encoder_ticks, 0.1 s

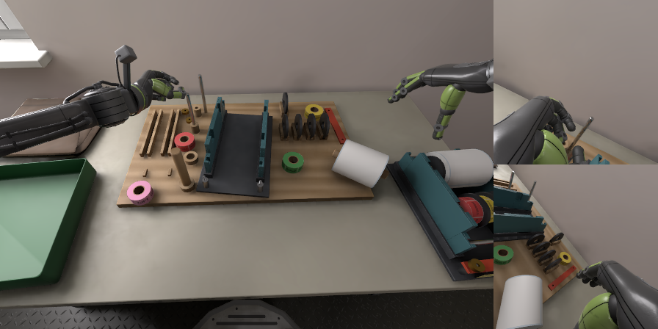R joints 102 80 -91 105 95 -58 0, 486 -356 222, 7 4 -100, 90 43 8, 96, tips 15 -12 123, 21 106 124, 4 106 126, -12 107 122, -28 105 102. L joints 82 52 -95 97 21 -29 142, 649 171 181, 47 -75 -47, -85 -53 -1, 12, tips 17 -28 106, 18 -66 108, 6 -44 74, -10 -40 66, -21 -39 59. Torso joints 344. Base. Head 0 52. Camera 97 -1 546, 62 0 -78, 0 -100 0
3206,2954,1015,3239,3133,1383,2050,96,15,-12,123,21,106,124,4,106,126,-12,107,122,-28,105,102,2986,2645,970,3152,2291,1718,3668,12,17,-28,106,18,-66,108,6,-44,74,-10,-40,66,-21,-39,59,344,0,0,2048,2047,2635

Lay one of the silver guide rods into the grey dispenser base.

3206,2954,1015,3239,3133,1383,2050,96,15,-13,123,21,106,124,4,107,125,-12,106,122,-28,105,101,2923,2627,1002,3129,2229,1726,3694,12,17,-27,106,18,-66,108,6,-44,74,-10,-40,66,-21,-39,60,344,0,0,2048,2047,2635
